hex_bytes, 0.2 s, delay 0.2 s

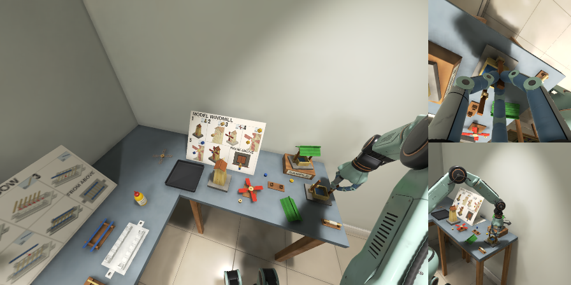R 563 598 334, -1 100 0, -29 0 -96, 3, tips 0 -9 146, 8 5 147, -9 5 147. Base. Camera 702, 0 69 72, 100 0 0

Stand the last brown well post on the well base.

8008008008008008001D88006417C19D88F27DB6528DF7E2800800800
